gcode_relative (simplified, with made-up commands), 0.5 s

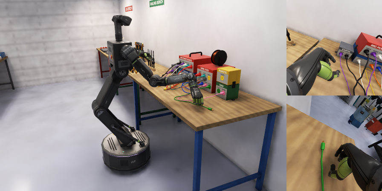R 440 -665 827, 10 -1 -99, -21 -98 -1, 17, tips 17 24 106, 17 70 108, 6 44 74, -10 41 65, -21 40 58. L 461 351 1017, 42 -66 -62, -85 -53 -1, 19, tips 15 -23 124, 15 -70 126, 6 -43 74, -10 -40 66, -21 -39 60. Base. Camera -423 -1894 1457, 30 89 -34, 94 -34 -5

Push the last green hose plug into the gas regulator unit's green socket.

T1 G91 G1 X0.7 Y-0.8 Z86.0 A0.0 B0.0 C0.0 S17.4
T1 M100 (ring) 0.0 -1.0 0.6
T1 M100 (little) -0.8 -1.1 0.4
T2 G91 G1 X0.0 Y0.0 Z0.0 A0.0 B0.0 C0.0 S18.3
